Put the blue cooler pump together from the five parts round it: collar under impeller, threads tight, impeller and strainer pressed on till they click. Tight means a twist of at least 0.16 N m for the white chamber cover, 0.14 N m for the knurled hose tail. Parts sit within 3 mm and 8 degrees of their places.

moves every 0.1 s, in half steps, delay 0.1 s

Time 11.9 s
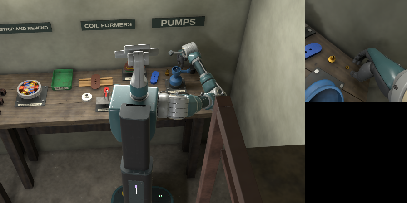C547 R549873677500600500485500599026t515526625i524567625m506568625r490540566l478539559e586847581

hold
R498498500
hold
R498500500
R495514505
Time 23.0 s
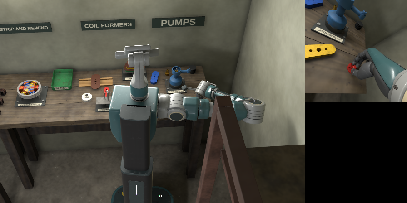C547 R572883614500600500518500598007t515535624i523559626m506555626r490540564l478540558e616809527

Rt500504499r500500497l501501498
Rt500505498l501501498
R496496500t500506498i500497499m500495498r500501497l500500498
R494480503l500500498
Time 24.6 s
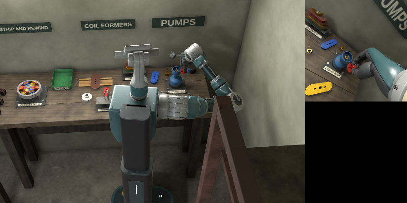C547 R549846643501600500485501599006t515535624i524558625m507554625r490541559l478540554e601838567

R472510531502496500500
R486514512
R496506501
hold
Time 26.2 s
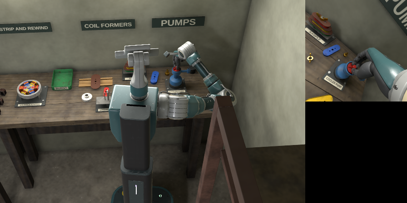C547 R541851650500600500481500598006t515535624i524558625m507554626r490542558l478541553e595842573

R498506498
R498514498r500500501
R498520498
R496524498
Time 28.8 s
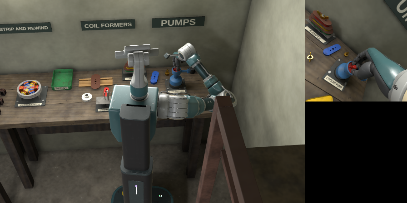C547 R541854651500600500479500598009t514533624i523558625m506555625r490542558l478541553e595843572

R490484499500498500500t501495500i500506500m500508500r500499504l500500502
R480468499500494498500t501497500m500505500l500500503
R466466500503476492500t500494500i500506500m500508500r500499505l501498504
R456476498506454485500t500490500i500510500m500511500r500499504
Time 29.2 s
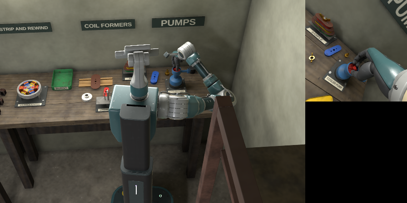C547 R539851650500600500477500597021t515528624i523564625m506563625r490541561l478541554e594842574

R454488496508438481500t500486500i500514500m500515500l500500502
R456494494510432481500t500483500i500516500m500517500r500500502l500500502
R460500495514430484500t500484500i500515500m500516500
R462502495516428486500t500490500r500500501
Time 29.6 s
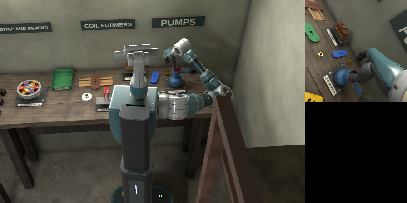C547 R530848651512599510435500576054t515512625i523581626m506581625r490540565l478540558e592839580

R462504495520428486500
R462506495522428489500l500499501
R465508494521428493500
R466508496521430495500
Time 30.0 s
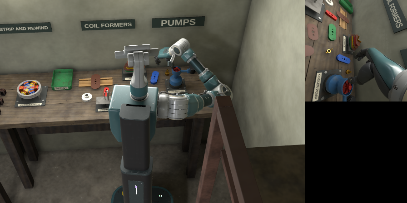C547 R522849651511595530406500534069t515505624i523588626m506589625r490540566l478539559e591840580

R464510495520434499500
R462512497518442500500
R462516497514460502500
R468516498508478501500
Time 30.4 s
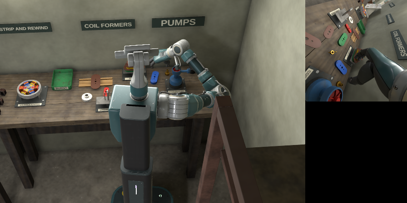C547 R514851651495589545401500490069t515504624i523588626m506589625r490540566l478539560e588843582

R480510498
hold
R498500498500500498500
R498500498
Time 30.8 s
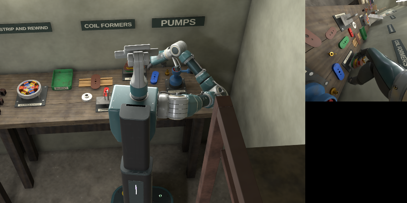C547 R511853651492588546401499484069t515504624i523588626m506589625r490540566l478539560e587844582

hold
B497505503
B491515508
B484526515
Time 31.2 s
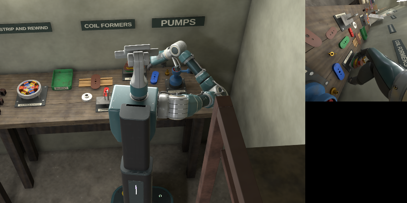C547 R510853651492588546401500483069t515504624i523588626m506589625r490540566l478539560e584844582

B477536520
B472544525
B468550528
B465554530
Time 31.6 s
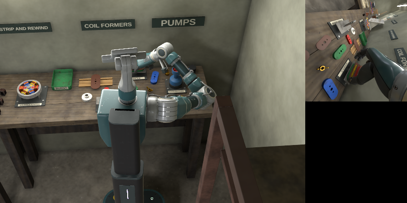C547 R484853643489588546403500477069t515504624i523588626m506589625r490540566l478539560e561844579

B463556531
B463556532
B465554531
B468550529
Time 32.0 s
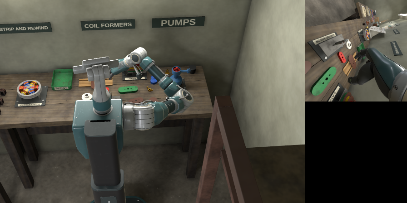C547 R448853628485588544405500468069t515504624i523588626m506589625r490540566l478539560e531844571

B472544525
B477536521
B483527515
B489517510
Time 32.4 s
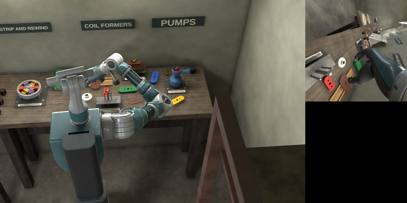C547 R422853615482588543408500462069t515504624i523588626m506589625r490540566l478539560e510844565

hold
hold
hold
hold
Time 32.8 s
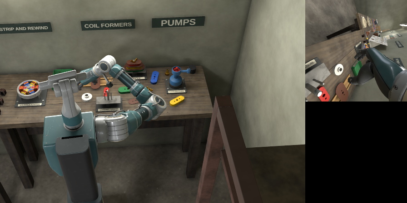C547 R418853613482588543408500461069t515504624i523588626m506589625r490540566l478539560e509844564

hold
hold
hold
hold
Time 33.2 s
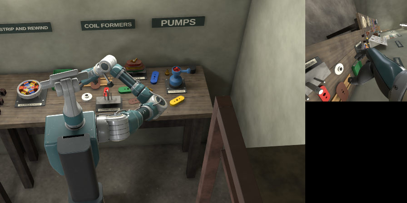C547 R418853612482588543408500461069t515504624i523588626m506589625r490540566l478539560e508844564

hold
R493514506493500497500
R486528514484500492500
R480544524471498487500
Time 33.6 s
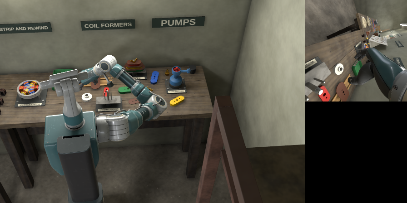C547 R418854613482589541408500461069t515504624i523588626m506589625r490540566l478539560e507844564

R477554532460498482500
R476558534454498480500
R477558532457498479500
R482552523469500486500
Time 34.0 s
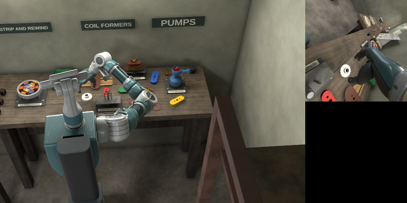C547 R414867619495599512409500459069t515504624i523588626m506589625r490540566l478539560e489842574

R488542515484500492500
R493522506
hold
R498500499500500500500
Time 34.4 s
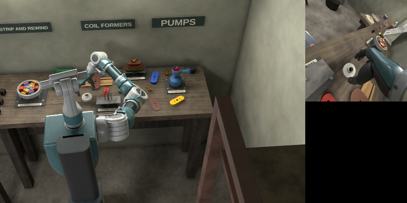C547 R412874622500600500409500459069t515504624i523588626m506589625r490540566l478539560e484841575

hold
hold
R500514500
R500530500
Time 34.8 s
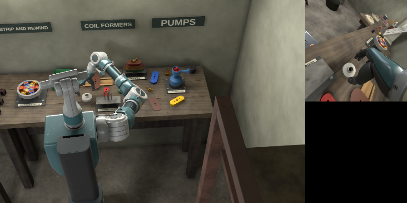C547 R412874622500600500409500459069t515504624i523588626m506589625r490540566l478539560e484842575

R500542500
R498542499
R499534497
R499524497
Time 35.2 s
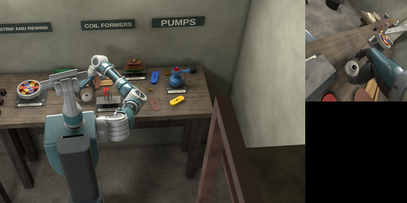C547 R412883623500600500409500459069t515504624i523588626m506589625r490540566l478539560e483845574

R499510497
R499502497
hold
hold
hold
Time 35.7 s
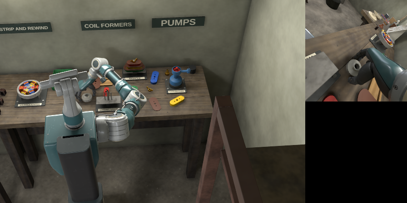C547 R412885623500600500409500459069t515504624i523588626m506589625r490540566l478539560e483846573

hold
hold
R500498500
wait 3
R500500496
Rt500503500i500498500m500497500
Rt500505500i500496500m500495500
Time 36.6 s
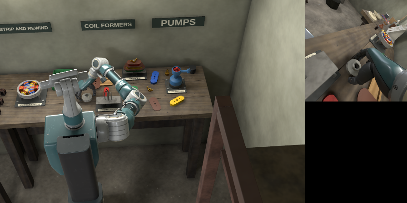C547 R412885623500600500409500459069t515505624i523588626m506589625r490540566l478539560e483846573

Rm500495500
Rt500504500i500496500m500495500
Rt500504500i500496500m500495500
Rt500504500i500496500m500495500
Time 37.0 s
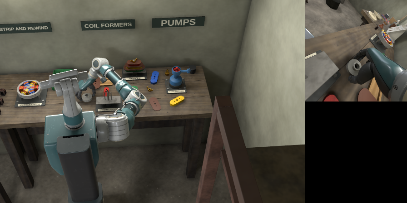C547 R412885623500600500409500459060t515509624i523584626m506583625r490540566l478539560e483846573

Rt500504500i500495500m500495500
Rt500499500i500495500m501500500
Rt500501500i501500500m500499500
Rt501511499i500497499m500495498r500500499l501501499
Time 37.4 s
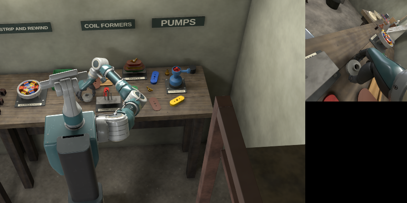C547 R412885623500600500409500459055t515509625i523580626m506580626r490540566l478539560e483846573

Rt501522497i499492499m499490497r500500497l501500497
Rt502528495i499488498m500487496
Rm500487497r500500497l501500497
Rt502527495i499486498m500486497r500500497l501501497
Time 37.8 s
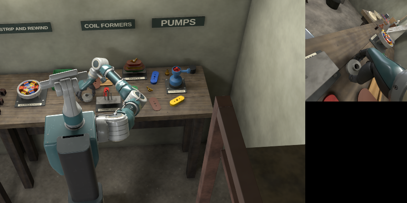C547 R412885623500600500409500459052t515513624i524580625m506579625r490540563l479539557e483846573

hold
Rt501527495r500500497l500500498
Rr500500497l500500498
R499496497
R500480496
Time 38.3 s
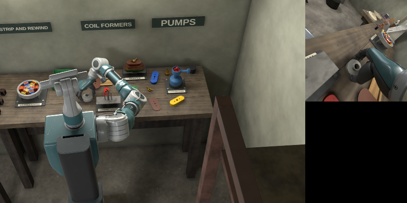C547 R412885623500600500409500459052t515512624i524579625m506579625r491540559l479540554e483846573

R501458496r499501498l500501498
R504434495505494498500
R510418491510488495500
R518410486517482494500r500502499l500501499
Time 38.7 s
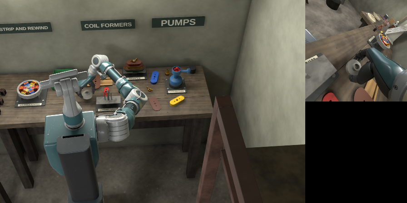C547 R413875622501600502410502456052t515512624i524579625m506579625r490541557l479541552e485841575

R529408481522476493500e530456511
R539412476524470494500e538456506
R547420473526470495500
R555430470526470495500
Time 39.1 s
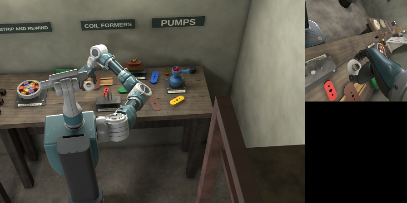C547 R420856619503598519420514442052t515512624i524579625m506579625r490542556l478541551e493833576

R562436468527468497500
R571442465526470499500e575468477
R576452463523472500500e588462467
R579462462519476501500e582472461
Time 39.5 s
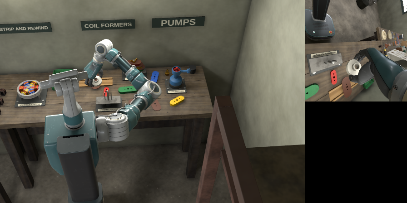C547 R434843613498592538434528430052t515512624i524579625m506579625r490542556l478541551e508826571

R574472464515480501500e570484458
R558486471509490499500
R542494480504496500500
R521498489
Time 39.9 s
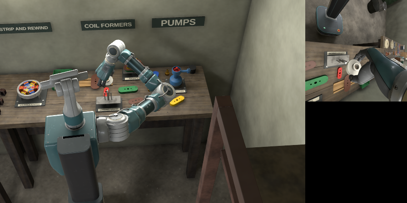C547 R448838607493588547442535426052t515512624i524579625m506579625r490542556l478541551e520824564

hold
hold
hold
B500499500
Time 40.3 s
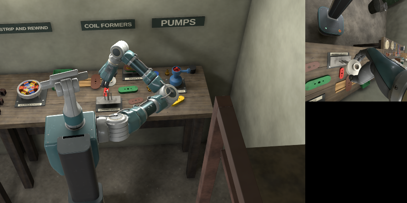C547 R450838606492588547443534426052t515512624i524579625m506579625r490542556l478541551e521824563

B502495498
B506488495
B511480492
B515472489
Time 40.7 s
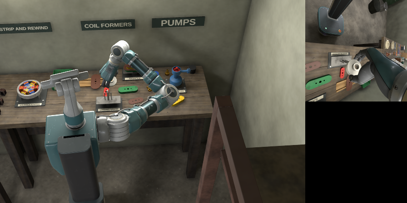C547 R452838607493588547442535426052t515512624i524579625m506579625r490542556l478541551e524824564

B519464486
B522458484
B524453482
B525450481
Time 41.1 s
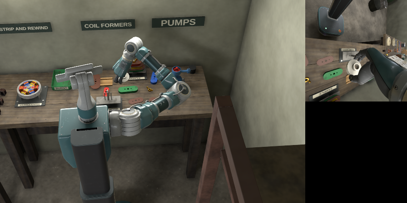C547 R474838617495588547439534429052t515512624i524579625m506579625r490542556l478541551e545824571

Rt503527495i498486498r500501500 B526448479
B526447479
B526448479
B525451481
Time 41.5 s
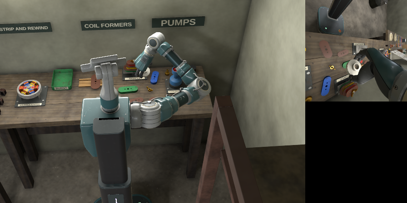C547 R502838628498588547435534433052t516512624i524579625m506579625r490543556l478541551e571824578

B523455482
B520459484
B517465487
B514472489
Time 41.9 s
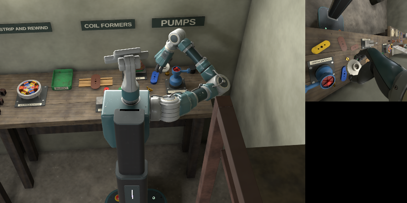C547 R527838637500588547431534436052t516512624i523579625m506579625r490543556l478541551e592824583

B511480492
B506489495
Rt501528495i498486498m501487498
hold
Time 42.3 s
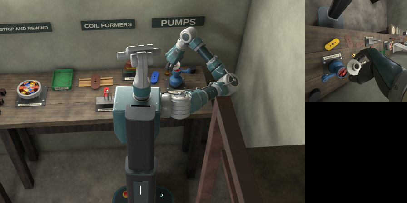C547 R537838640501588547430534437052t516512624i523579625m506578625r490543556l478541551e598824584

hold
hold
hold
hold
